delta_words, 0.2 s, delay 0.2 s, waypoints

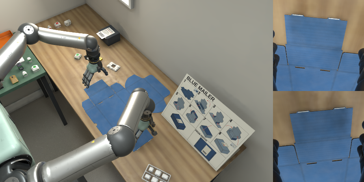R 31 1122 569, -6 100 -5, -79 -8 -61, 126, tips 0 -75 145, 23 74 147, 0 74 147, -23 74 147. L -248 1119 932, -6 100 -5, 79 8 61, 126, tips 0 76 145, 23 -74 147, 0 -74 147, -23 -74 147. Base. Camera 1200, 0 80 60, 100 0 0

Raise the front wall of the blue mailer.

R down 52 near 1 cw 1t500500500i500500500m500500500r500500500 L down 55 away 3 tipaway 0 B500501500
